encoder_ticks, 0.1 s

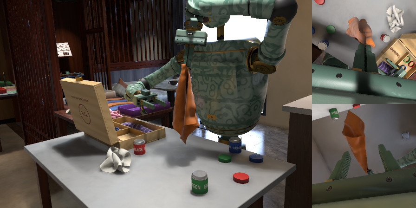R joints 51 51 -55 109 -59 51 -89, 446 -69 186, 0 99 -16, -100 0 1, 59. L joints 141 35 -101 107 -103 107 -114, 465 140 376, 26 0 -97, 50 -86 13, 2. Torso joints 289. Base. Camera 1170 835 437, -61 -77 -21, -78 63 -5
2624,2629,1422,3285,1379,2633,1040,59,3648,2448,895,3261,879,3267,749,2,289,0,0,2048

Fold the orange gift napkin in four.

2618,2623,1426,3280,1383,2632,1031,59,3642,2449,901,3263,872,3274,855,4,289,0,0,2048
